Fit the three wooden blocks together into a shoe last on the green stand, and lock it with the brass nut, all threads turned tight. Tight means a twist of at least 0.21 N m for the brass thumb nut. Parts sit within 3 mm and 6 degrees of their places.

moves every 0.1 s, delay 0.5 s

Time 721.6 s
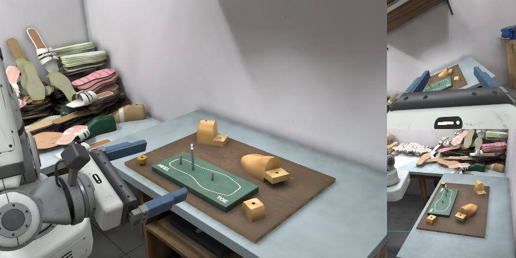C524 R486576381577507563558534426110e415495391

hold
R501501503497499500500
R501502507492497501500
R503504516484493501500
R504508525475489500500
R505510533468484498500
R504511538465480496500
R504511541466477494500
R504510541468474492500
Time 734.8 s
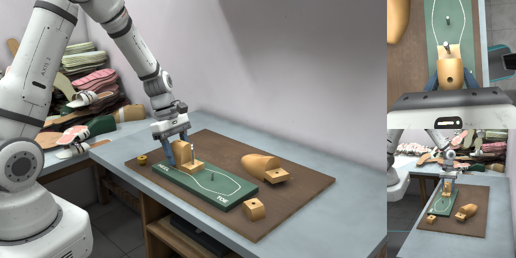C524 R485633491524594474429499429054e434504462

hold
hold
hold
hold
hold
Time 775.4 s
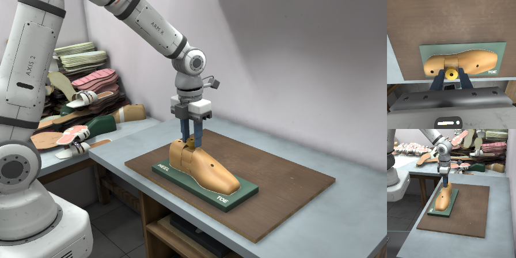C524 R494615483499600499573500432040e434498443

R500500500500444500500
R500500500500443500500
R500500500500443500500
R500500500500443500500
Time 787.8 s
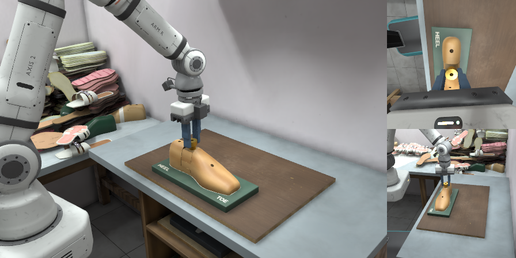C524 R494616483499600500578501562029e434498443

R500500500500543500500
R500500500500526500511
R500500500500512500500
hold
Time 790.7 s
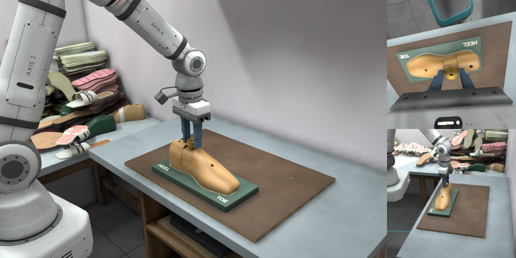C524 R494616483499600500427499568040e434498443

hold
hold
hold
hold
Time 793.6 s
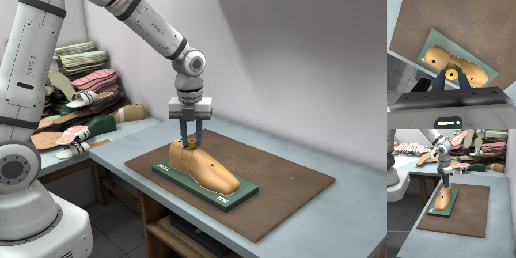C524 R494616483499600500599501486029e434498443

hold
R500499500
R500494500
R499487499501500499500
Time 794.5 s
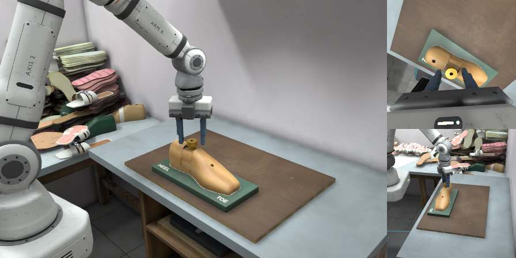C524 R494614483499600500599501485050e433497443

R486472491507500489500
R490482493505500492500
R494489496503500496500
R497495498
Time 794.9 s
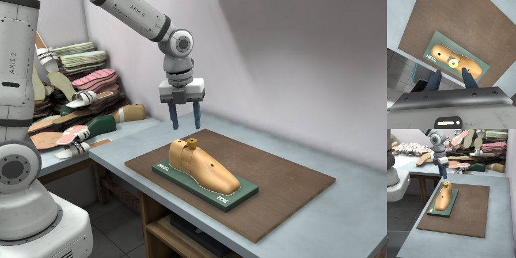C524 R490598480511599507598490485050e416491432

hold
hold
hold
hold
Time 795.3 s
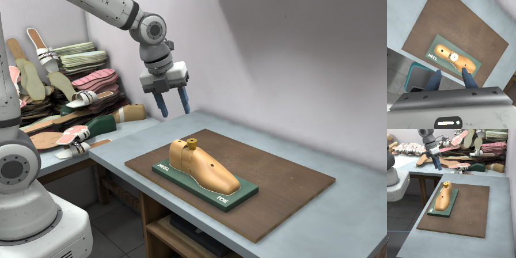C524 R485589477523596515596480483050e402489423

R501500500500500499500
R501501500
R500501500500500500500
hold
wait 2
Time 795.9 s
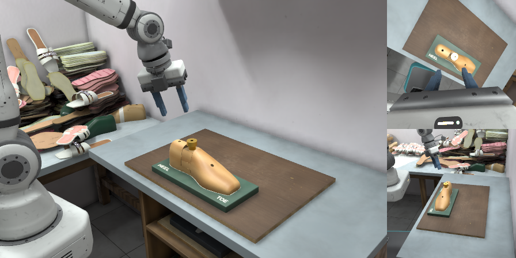C524 R485589477523596515596479483050e401489423

hold
hold
hold
hold
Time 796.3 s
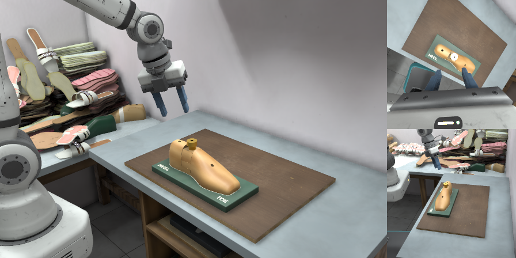C524 R485589477523596515596479483050e401489423

hold
hold
hold
hold
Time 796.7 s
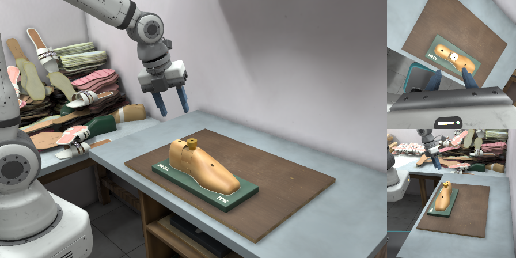C524 R485589477523596515596479483050e401489423

hold
hold
hold
hold
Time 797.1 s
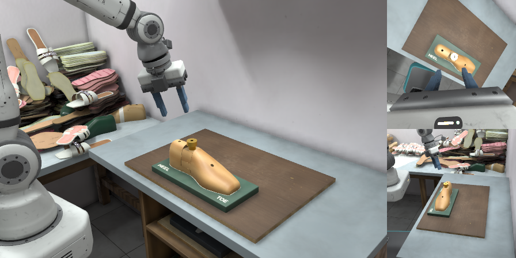C524 R485589477523596515596479483050e401489423

done
